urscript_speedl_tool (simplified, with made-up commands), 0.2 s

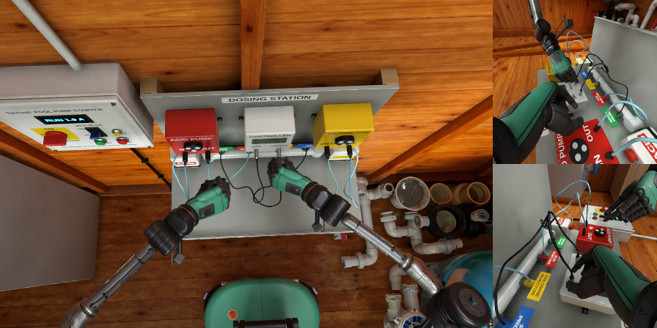R 103 959 264, -8 53 84, -100 -8 -4, 10, tips 15 29 125, 16 64 125, 6 44 74, -10 40 66, -21 39 59. L -76 896 188, -4 63 77, -100 0 -4, 10, tips 15 -29 124, 15 -65 125, 6 -43 74, -10 -40 66, -21 -39 59. Camera 1156, 1 97 26, 100 -1 0

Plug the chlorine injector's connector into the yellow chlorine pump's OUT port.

right: speedl(in_tool([0.000, 0.000, 0.000, 0.00, 0.00, 0.00]), a=5)
right: rq_move(233)
right: set_thumb([0.000, 0.016, -0.001])
right: set_index([0.000, -0.012, 0.000])
right: set_middle([0.000, 0.000, 0.000])
right: set_ring([0.000, 0.000, 0.000])
right: set_little([0.000, 0.000, 0.000])
left: speedl(in_tool([0.000, 0.000, 0.000, 0.00, 0.00, 0.00]), a=5)
left: rq_move(227)
left: set_thumb([0.000, 0.000, 0.000])
left: set_index([0.000, 0.000, 0.000])
left: set_middle([0.000, 0.000, 0.000])
left: set_ring([0.000, 0.000, 0.000])
left: set_little([0.000, 0.000, 0.000])
